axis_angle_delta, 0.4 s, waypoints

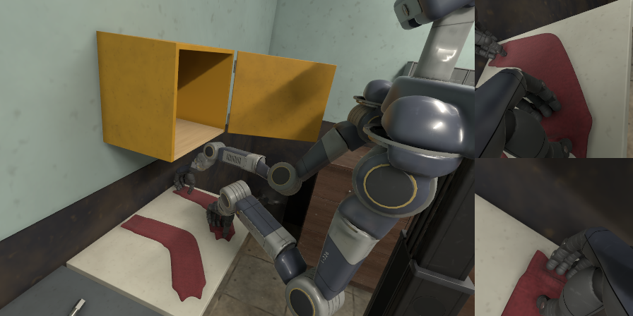R 681 -208 856, 2 0 -100, 100 -8 2, 34, tips 14 20 124, 21 69 125, 4 71 125, -12 69 122, -28 71 109. L 436 -59 855, 1 -2 -100, -60 80 -2, 37, tips 15 -18 124, 21 -71 125, 4 -70 125, -12 -69 122, -28 -71 109. Base. Camera 199 642 1428, 28 -88 -38, -93 -35 14

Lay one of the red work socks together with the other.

right position: -0.7 0.1 -0.4; rotation: 0.61 -0.66 0.44 0.1; gripper: 2.3; thumb: 0.1 0.6 0.0; index: 0.0 -0.8 0.0; middle: 0.0 -0.6 0.0; ring: 0.0 -0.9 0.0; little: 0.0 -0.8 0.0
left position: 0.4 -0.5 -0.5; rotation: 0.14 0.93 -0.34 0.2; gripper: 3.2; thumb: 0.0 0.1 0.0; index: 0.0 0.8 0.0; middle: 0.0 0.7 0.0; ring: 0.0 0.8 0.0; little: 0.0 0.8 0.0
base: 0.0 0.0 0.0
